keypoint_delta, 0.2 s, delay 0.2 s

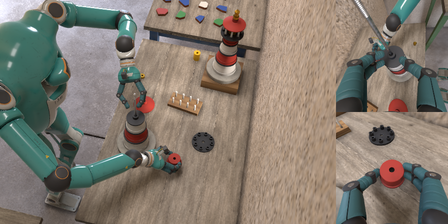R 88 1467 792, 69 64 35, 45 0 -89, 48, tips 0 -33 145, 12 31 146, -12 33 146. L -81 1247 915, 15 65 -74, -96 28 5, 31, tips 0 24 145, 12 -24 146, -12 -24 147. Base. Camera 1504, 4 82 58, 100 -4 0

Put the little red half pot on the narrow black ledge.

R500501500507500487493500513t500515497i500492498m500488498 L523468540514506504523508518t500500500i500500500m500500500 B500500500
